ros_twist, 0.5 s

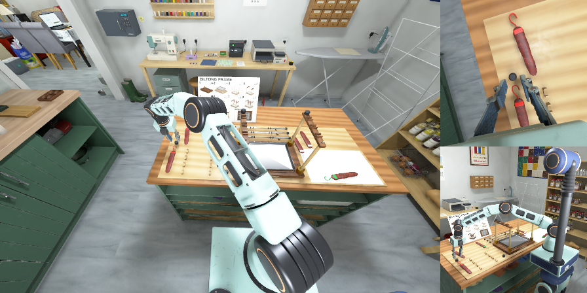R 598 435 69, 24 -1 -97, 0 -100 1, 37. Base. Camera -3 138 717, 65 2 -76, 3 -100 0

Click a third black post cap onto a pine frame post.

twist: {linear: {x: 0.009, y: 0.003, z: -0.024}, angular: {x: 0.00, y: 0.00, z: 0.00}}
gripper: {position: 0.037}
cmd_vel: {linear: {x: 0.000, y: 0.000}, angular: {z: 0.000}}
